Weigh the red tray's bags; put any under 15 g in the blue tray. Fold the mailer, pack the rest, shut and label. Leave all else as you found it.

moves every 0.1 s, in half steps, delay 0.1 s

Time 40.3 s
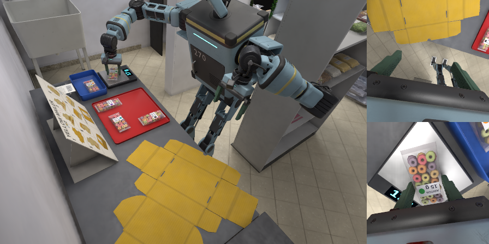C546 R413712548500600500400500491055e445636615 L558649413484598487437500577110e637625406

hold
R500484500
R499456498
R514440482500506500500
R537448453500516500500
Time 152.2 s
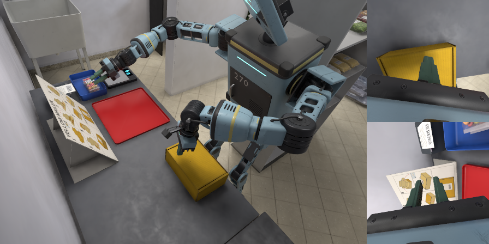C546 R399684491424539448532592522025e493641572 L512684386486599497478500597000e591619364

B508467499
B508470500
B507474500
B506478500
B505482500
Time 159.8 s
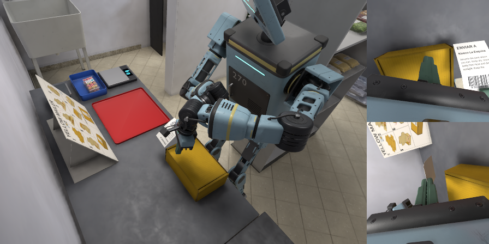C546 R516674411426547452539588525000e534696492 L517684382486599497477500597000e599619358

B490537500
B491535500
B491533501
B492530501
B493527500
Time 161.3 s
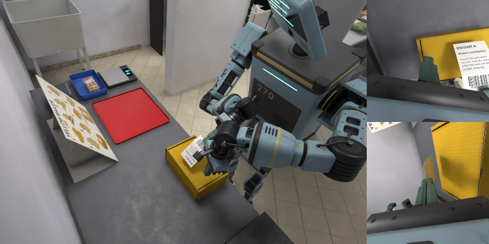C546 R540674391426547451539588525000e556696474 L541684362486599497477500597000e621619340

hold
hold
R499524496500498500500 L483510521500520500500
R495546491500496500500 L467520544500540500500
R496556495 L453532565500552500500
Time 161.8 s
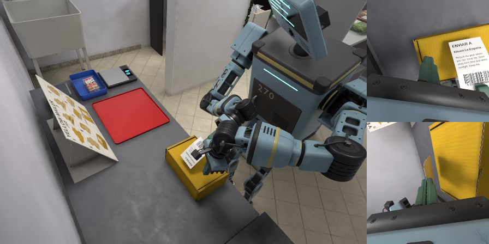C546 R540679390427547450539588526000e557698476 L538687366486599499491500600000e618621342

R502552501e505516528 L447534571500554500500
R512550507e505514528 L453542565500536500500
R517548510 L466544551500516500500
R517544510 L481538528
R513540509 L492530510
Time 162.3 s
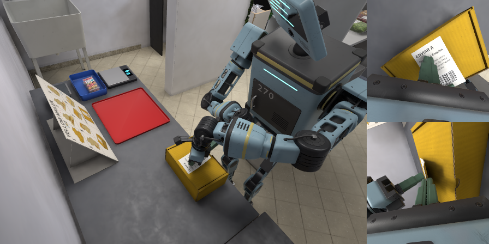C546 R542692392427547450539588526000e560702484 L527697381487599503519500598000e606629353

R507524504 L498526501e499506502
R502508501500500500511 L500522500
R500496500 L500518500
R502492501 L500518500500500500500
R518484514
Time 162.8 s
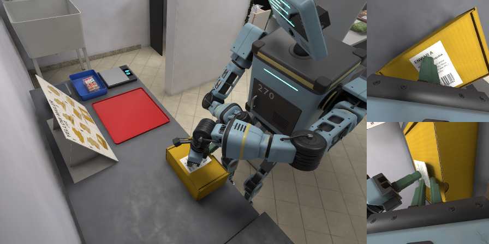C546 R543694392427547450539589526011e561703485 L527699381487599503519500598000e606629353

R529478531e530516511
R506470552502500499500e518516526
R470460571501500498515e484504542 L500516500
R441458580505500495500e462494550 L502498501
R430460585506500492534e456488551 L507482504
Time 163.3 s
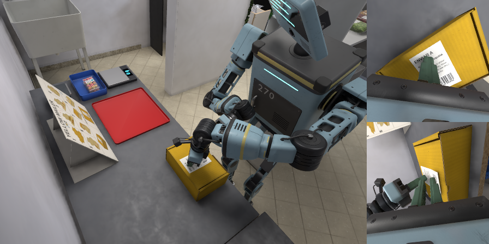C546 R543687405428548450540588527017e563705491 L527699381486599503519500598000e605629353

R428462586507500488500e454482550 L530480519
R431464587508502485523e455478548 L553490533
R431466583511502487500e458476543 L542506526
R434470576511500487511e463476539 L517518510
R446478560508500490500e471482531 L501526502
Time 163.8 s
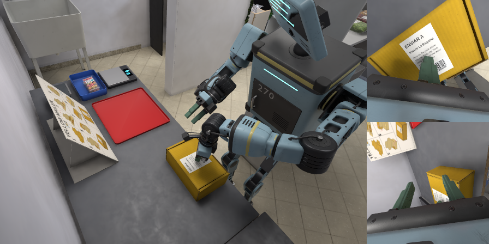C546 R522677429435561455550579535070e549700506 L535698386486599503519500598000e609627349

R465484541504500493500e481486522 L498520501
R485492521 L502498501
R493498506 L508482506
L531478521
L551488534
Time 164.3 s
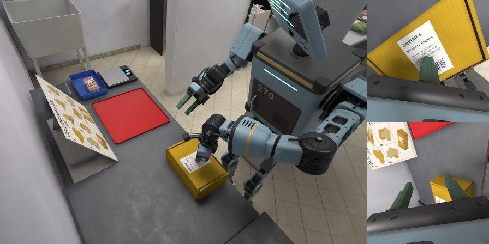C546 R517675435437564456553577536070e546698509 L538697388486599503519500598000e610626348

L540508526
L515520510
L502526501
L500520500
L501496498
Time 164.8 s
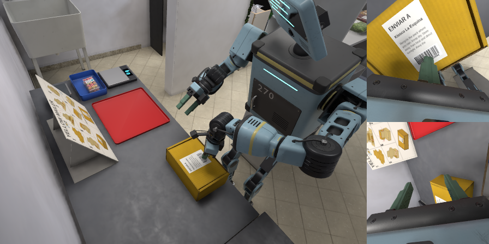C546 R517674435437564456553577536070e546698509 L543699392486599503519500598000e612627347

L506476492500498500519
L523456463501486502500e534466472
L545448430499474504536e562458452
L560448409499468504500e585464439
L566448401501466504529e596472441
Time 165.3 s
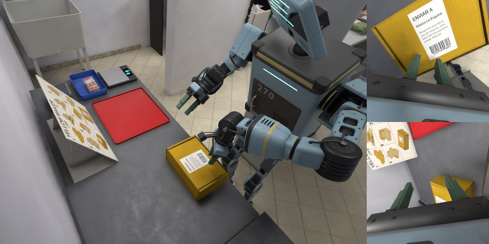C546 R517675435437564456553577536070e546698509 L551689379483599500503501600040e624620338

L564448402501464504500e600476448
L560452409499466504516e595476460
L548464427501474504500
L534474449501482502500
L516486475
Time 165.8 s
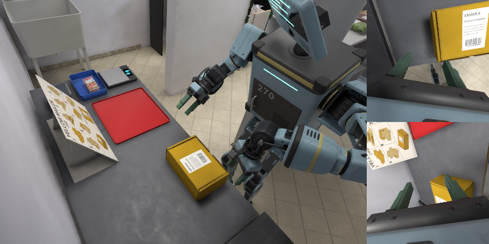C546 R517675435437564456553577536070e546698509 L566678358480598496476500597069e646615328

L504496493
hold
hold
hold
hold
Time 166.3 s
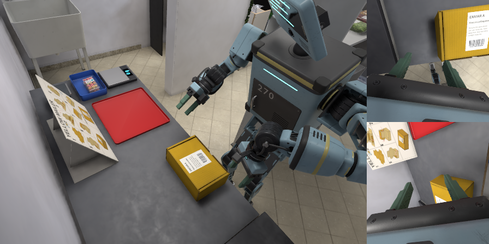C546 R517675435437564456553577536070e546698509 L566677357480598495476500597069e647615328

hold
hold
hold
hold
hold
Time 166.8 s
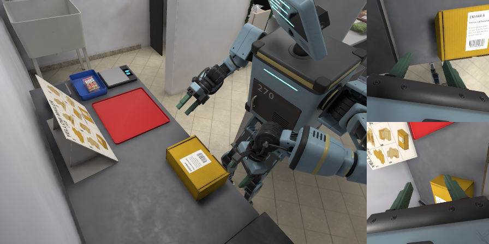C546 R517675435437564456553577536070e546698509 L566678357480598495476500597069e647615328

done
